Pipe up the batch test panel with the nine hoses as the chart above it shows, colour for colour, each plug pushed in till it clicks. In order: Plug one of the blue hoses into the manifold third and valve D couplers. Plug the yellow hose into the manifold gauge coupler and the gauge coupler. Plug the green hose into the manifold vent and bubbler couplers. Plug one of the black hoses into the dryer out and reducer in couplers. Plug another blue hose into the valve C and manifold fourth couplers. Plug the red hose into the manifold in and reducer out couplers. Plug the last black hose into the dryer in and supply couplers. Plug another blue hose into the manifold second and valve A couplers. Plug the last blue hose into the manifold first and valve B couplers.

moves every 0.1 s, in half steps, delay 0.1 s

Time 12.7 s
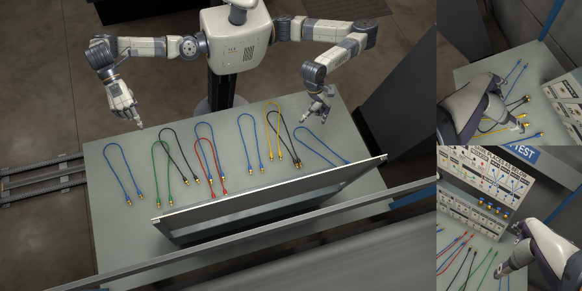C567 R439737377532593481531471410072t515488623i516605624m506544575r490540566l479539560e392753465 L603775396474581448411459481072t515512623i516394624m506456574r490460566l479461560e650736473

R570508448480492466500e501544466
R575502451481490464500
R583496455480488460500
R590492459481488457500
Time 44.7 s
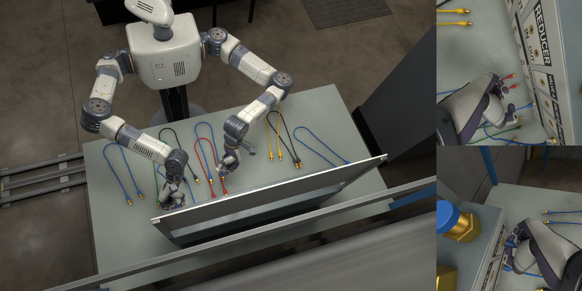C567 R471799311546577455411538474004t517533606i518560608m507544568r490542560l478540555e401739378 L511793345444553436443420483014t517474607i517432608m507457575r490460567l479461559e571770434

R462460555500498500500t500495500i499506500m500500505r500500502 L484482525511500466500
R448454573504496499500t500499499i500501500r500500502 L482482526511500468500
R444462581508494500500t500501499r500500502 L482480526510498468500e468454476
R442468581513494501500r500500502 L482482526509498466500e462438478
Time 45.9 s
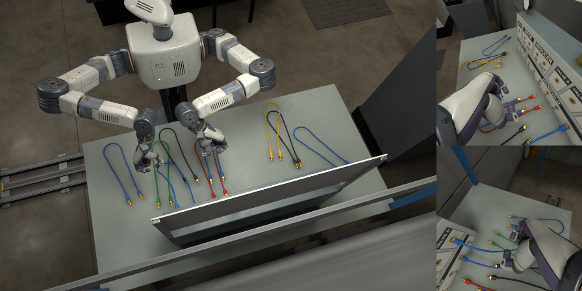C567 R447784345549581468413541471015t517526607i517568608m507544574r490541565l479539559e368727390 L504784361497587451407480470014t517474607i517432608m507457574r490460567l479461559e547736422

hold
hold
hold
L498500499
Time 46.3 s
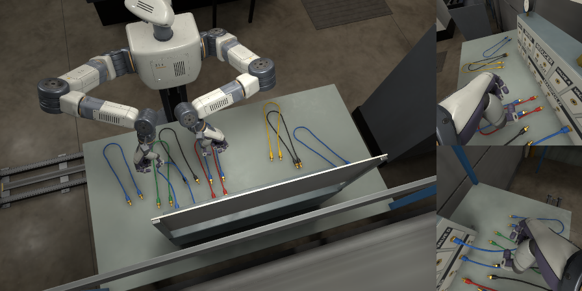C567 R448784345549581468413541471015t517526607i517568608m507544574r490541565l479539559e368727390 L504784362499588452406483470014t517474607i517432608m507457574r490460567l479461559e547736422

R498500499 L498502499
hold
hold
hold
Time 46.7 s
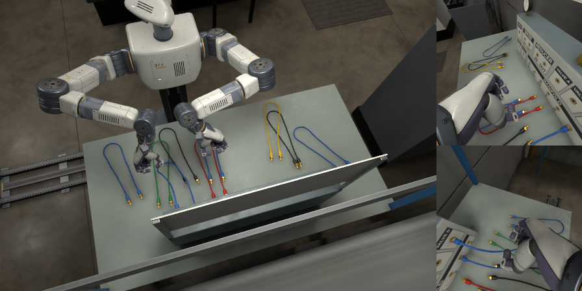C567 R447784345549581468413541471015t517526607i517568608m507544574r490541565l479539559e368727390 L504784361499588452406483470014t517474607i517432608m507457574r490460567l479461559e547736422

B500501500
B500508500
B500518500
L504500501501500502500 B499528499
B499537499
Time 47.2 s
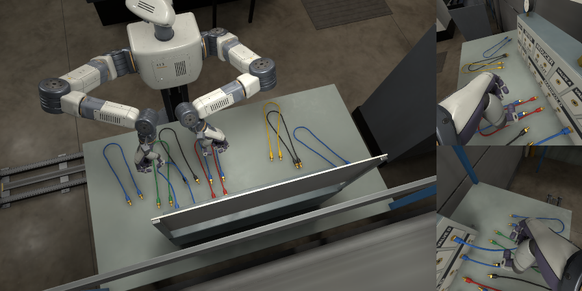C567 R449784346549581468414541471015t517526607i517568608m507544574r490541565l479539559e371727391 L506784362500588452406483470014t517474607i517432608m507457574r490460567l479461559e550736423

B500546500
R504500501 L504500501 B500553500
B500560499
B499563499
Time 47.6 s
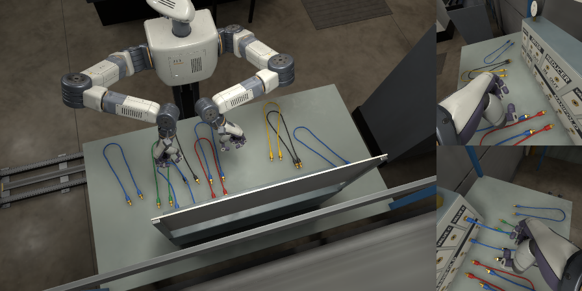C567 R468784351549581468413541471015t517526607i517568608m507544574r490541565l479539559e390727397 L525784368499588452406482470014t517474607i517432608m507457574r490460567l479461559e569736428

B499565499
B500566499
B500565499
B499564499
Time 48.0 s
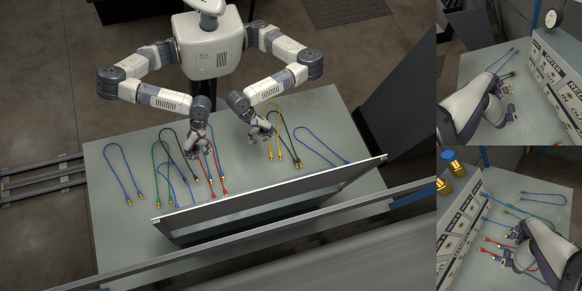C567 R493784359549581468413541472015t517526607i517568608m507544574r490541565l479539559e417727405 L549784375498588452406482470014t517474607i517432608m507457574r490460567l479461559e596736436

B499560499
B500554499
B499548499
B499539499
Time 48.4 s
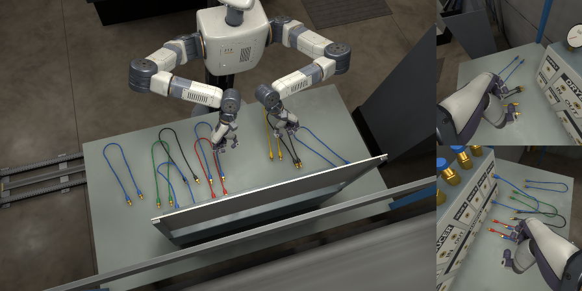C567 R522784367548581468413541472015t517526607i517568608m507544574r490541565l479539559e443727413 L578784383498588452406482471014t517474607i517432608m507457574r490460567l479461559e621736443

B500530500
B500521500
B500510500
hold
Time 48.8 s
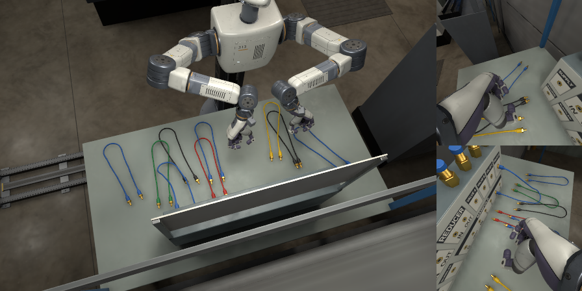C567 R535784371548581468413541472015t517526607i517568608m507544574r490541565l479539559e456727417 L592784387498588452406482471014t517474607i517432608m507457574r490460567l479461559e635736447

hold
L503538489502500493500e487490498 B500500500
L517576479503498489500e478496490
L524592474505498488500e477516479
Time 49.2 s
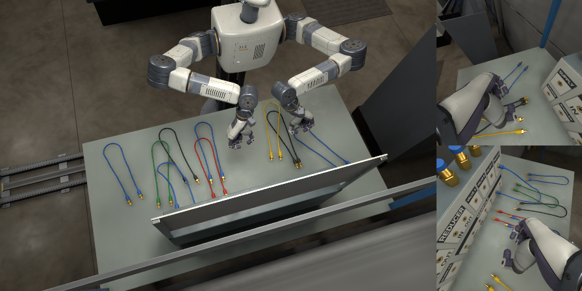C567 R535784371549581468413541472015t517526607i517568608m507544574r490541565l479539559e456727417 L592787386500588453406484471014t517474607i517432608m507457574r490460567l479461559e634735447

L521592473505498488500e482538472
L517590472504498486500
L516590475502498487500
L513590482503500489500
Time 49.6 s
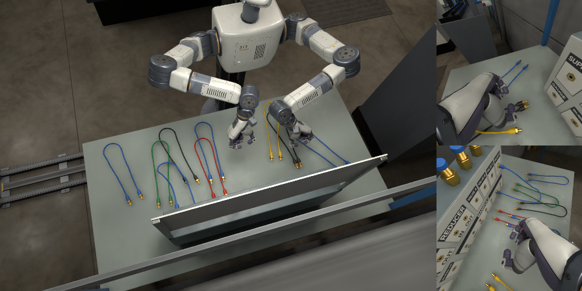C567 R535784371549581468413541472015t517526607i517568608m507544574r490541565l479539559e457727417 L597807381509589456405494469014t517474607i517432608m507457574r490460567l479461559e630742442

L511590487502500493500
L507574494
L504558499499500498500
L498530501
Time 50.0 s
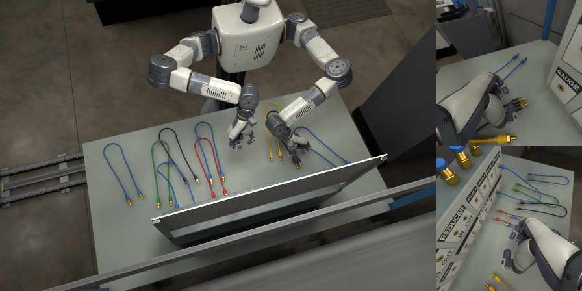C567 R535784371549581468413541472015t517526607i517568608m507544574r490541565l479539559e457727417 L600825378514589457405500468014t517474607i517432608m507457574r490460567l479461559e626752437

hold
hold
hold
hold
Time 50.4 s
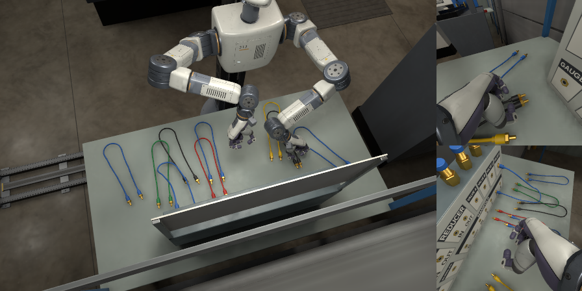C567 R535784371549581468413541472015t517526607i517568608m507544574r490541565l479539559e457727417 L599829378515589457405500468014t517474607i517432608m507457574r490460567l479461559e626755436

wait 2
L502500501
hold
L502500499
hold
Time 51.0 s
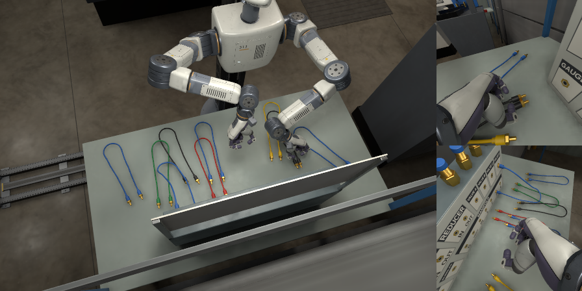C567 R535784371549581468413541472015t517526607i517568608m507544574r490541565l479539559e457727417 L600829378515589457405500468014t517474607i517432608m507457574r490460567l479461559e626755436

hold
L515504485512500505500
L531508470524500510500
L538510464528500511500
L534514467527500509500
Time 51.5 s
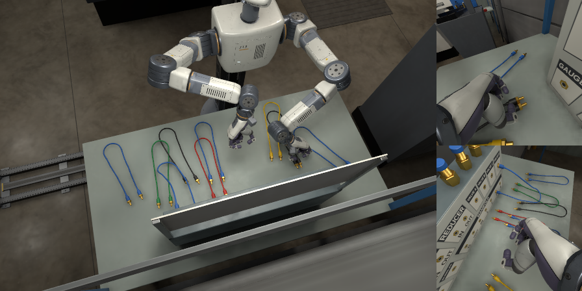C567 R535784371549581468413541472015t517526607i517568608m507544574r490541565l479539559e457727417 L603830375512593465405500468014t517474607i517432608m507457574r490460567l479461559e626756436

L523522479519500507500
L510530491509500504500
L503528497
L502522499
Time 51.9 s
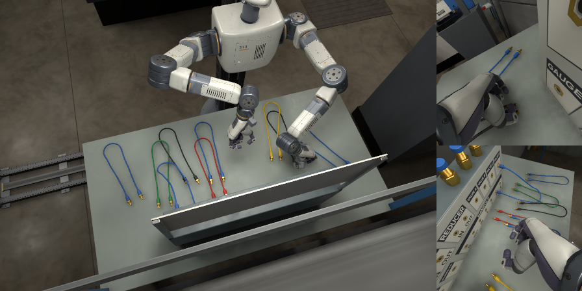C567 R535784371549581468413541472015t517526607i517568608m507544574r490541565l479539559e457727417 L608835371507598479405499468014t517474607i517432608m507457574r490460567l479461559e625760435

hold
L501510502
Lt498500500
hold
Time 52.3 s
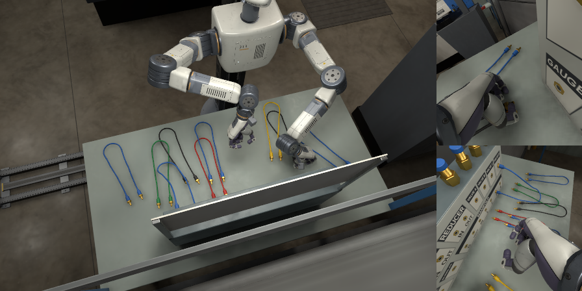C567 R535784372549581468413541472015t517526607i517568608m507544574r490541565l479539559e457727417 L608837370506597478405499468014t519474606i517432608m507457574r490460567l479461559e625762435

Lt497500501
L508508506
L520510511501502498500
L527510515t496500501
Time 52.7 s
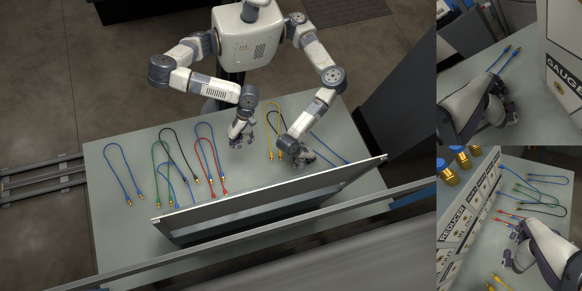C567 R535784371549581468413541472015t517526607i517568608m507544574r490541565l479539559e457727417 L608837371506597478405499468014t518474606i517432608m507457574r490460567l479461559e625761435

L528508517
L528506517
L527504515t499500500
L525500514
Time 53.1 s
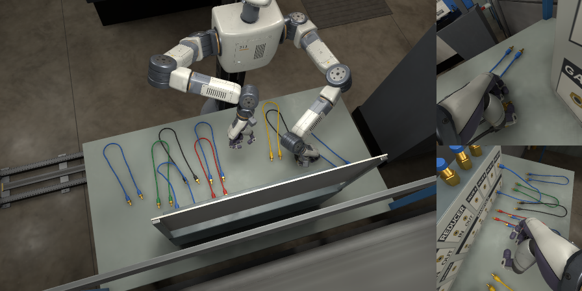C567 R535784371549581468413541472015t517526607i517568608m507544574r490541565l479539559e457727417 L614838374507597479405500469015t516474607i517432608m507457574r490460567l479461559e630761438

L522492512
L510472507t501499499
L494456502499502498500
L459464510495506497500t502500500
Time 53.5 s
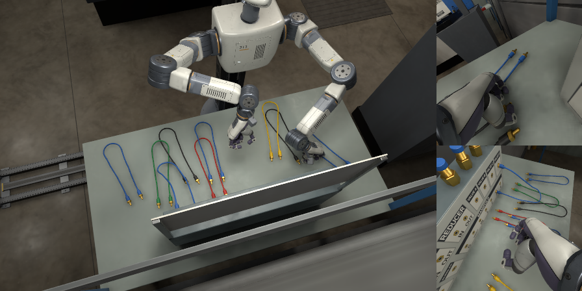C567 R535784371549581468413541472015t517526607i517568608m507544574r490541565l479539559e457727417 L618835376507597479405500469014t515474607i517432608m507457574r490460567l479461559e635758440

L421482523487512498500
L401496531482518497500t501500500
L397500534482518495500
L397502534482518497500
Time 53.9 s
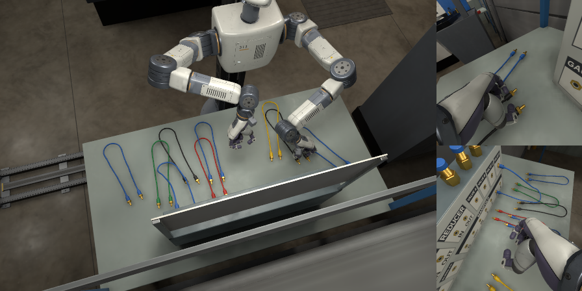C567 R535784371549581468413541472015t517526607i517568608m507544574r490541565l479539559e457727417 L604830380507595470403500477014t517474607i517432608m507457574r490460567l479461559e631754439

L401502531482516497500
L412502527485514498500e447494482
L429502522489512499500
L460500514494508500500
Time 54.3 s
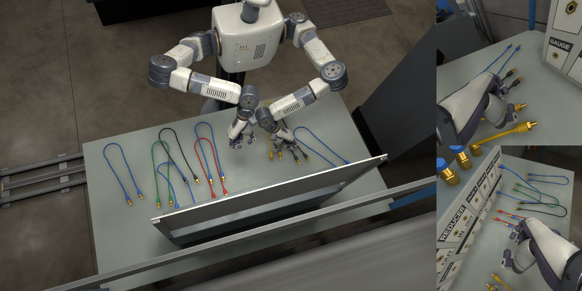C567 R535784371549581468413541472015t517526607i517568608m507544574r490541565l479539559e457727417 L583830386505590457401500489014t517473606i517432608m507457574r490460567l479461559e621754435

hold
L500500500500500500500
hold
hold
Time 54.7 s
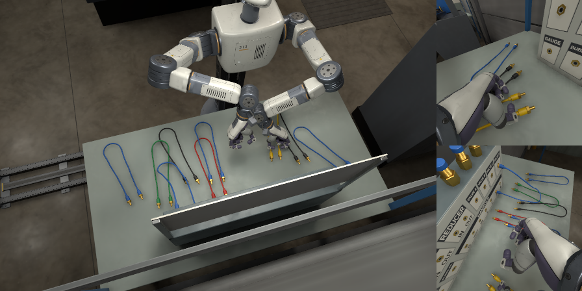C567 R535784371549581468413541472015t517526607i517568608m507544574r490541565l479539559e457727417 L578830388504589455400500492014t517473606i517432608m507457574r490460567l479461559e618753434

L517522487500502500500
L535542477500504500500
L532544482
L517532493
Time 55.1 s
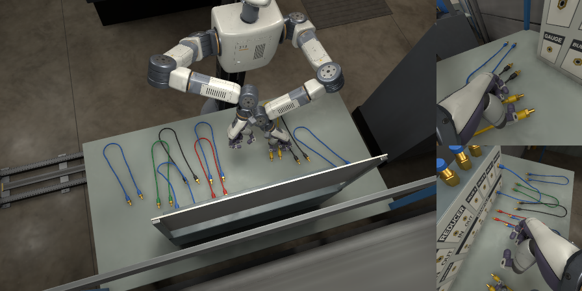C567 R535784371549581468413541472015t517526607i517568608m507544574r490541565l479539559e457727417 L581835385504589455400501493014t517473606i517432608m507457574r490460567l479461559e619756434

L511518501
L510508499500500500500
L510504499
L510506499
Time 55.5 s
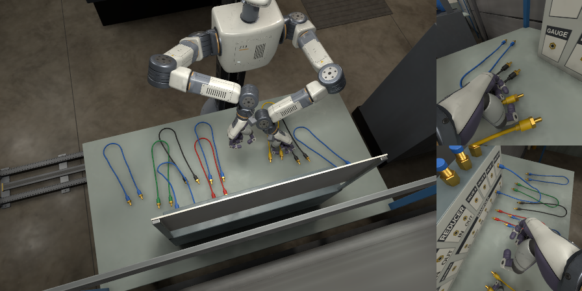C567 R535784371549581468413541472015t517526607i517568608m507544574r490541565l479539559e457727417 L584838385503589455400500494014t518474606i517432608m507457574r490460566l479461559e622757434

hold
hold
Lt499500501
hold
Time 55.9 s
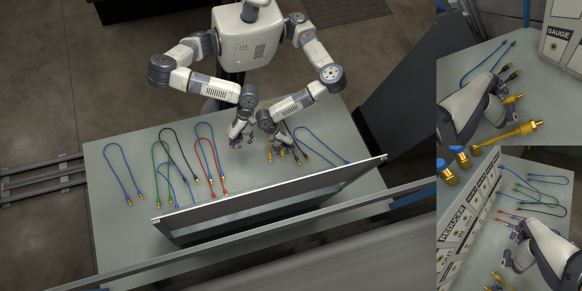C567 R535784372549581468413541472015t517526607i517568608m507544574r490541565l479539559e457727417 L585838384503589455400500494014t518473606i517433607m507457574r490460566l479461559e622757435

Lt499495501i500504501
Lt500495500
Li501505500
Li501505500
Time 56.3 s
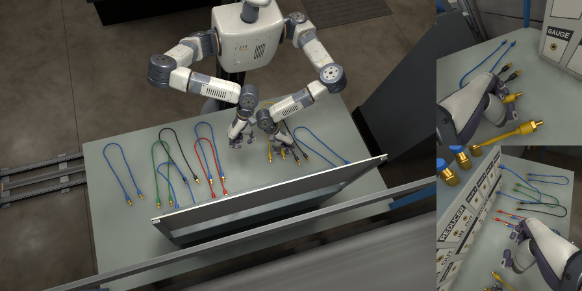C567 R535784372549581468413541472015t517526607i517568608m507544574r490541565l479539559e457727417 L585838384503589455400500494009t518470606i518436608m507457574r490460566l479461559e622757435

Li501505500
Lt499504500i500505500
Lt500502500i500501500
Lt500492497i501508496m500500499r500500498l500500499
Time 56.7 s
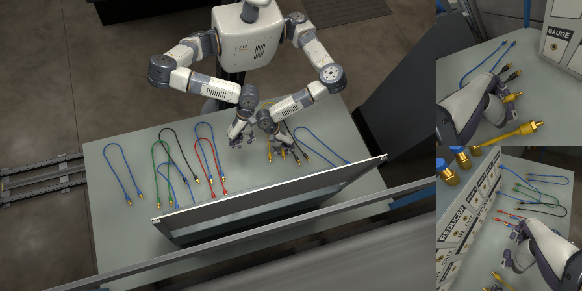C567 R535784372549581468413541472015t517526607i517568608m507544574r490541565l479539559e457727417 L585838384503589455400500494006t518471606i518441608m507457574r490460566l479461559e622757435

Lt501482493i503514491m500500497r500500497l500500497
Lt502477488i504519487
L500504500t502478488i504520487m500500497r500500497
Lm500500497r500500497l501499498
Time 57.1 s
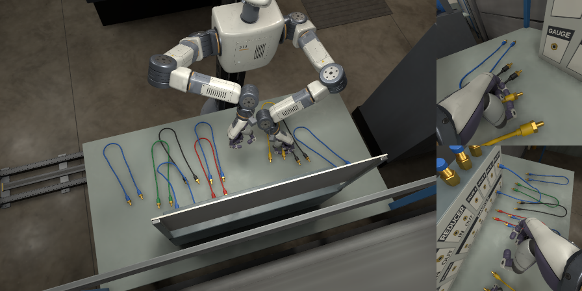C567 R535784372549581468413541472015t517526607i517568608m507544574r490541565l479539559e457727417 L586838385503589455400500494002t518466605i519442607m507457571r490460564l479461557e622757435

Lm500500497l501499498
Lt503479488i504521486m500500497r500500497l501499498
Lm500500497r500500497l500500498
L500498500
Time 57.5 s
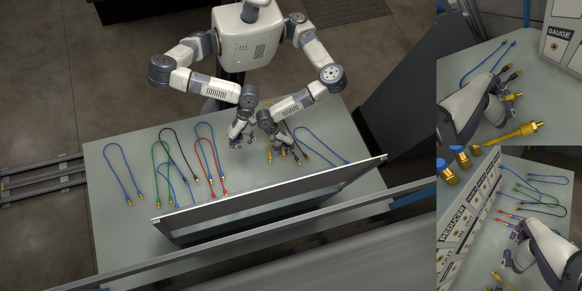C567 R535784371549581468413541472015t517526607i517568608m507544574r490541565l479539559e457727417 L586838385503589455400500494001t517465605i519442608m507457567r490460561l479460554e622757435

L503466503m500500497r500499497l500500498
L510432507497498505500t503481489i504520487l500499498
L528432517492496515500t502484491i503517489m500499498r500499497
R507504504499502502500 L548454530486494525500t502488494i503514492m500499498l500499498
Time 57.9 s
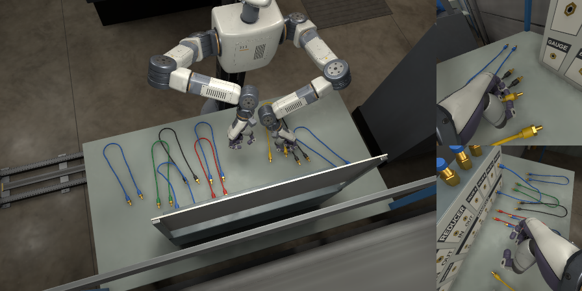C567 R535784371549581468413541472015t517526607i517568608m507544574r490541565l479539559e457727417 L587829385501588453400497493001t518465606i519442608m507457564r490459558l479459552e625753437

R537528512499510511500 L558470533485494527500t501491495i502512494r500499498l500499499
R569554522499518519500 L562474534486492529500m500499499
R587568527498522523500 L562474534484492530500r499498499
R587568529497524526500 L562474534484492530500
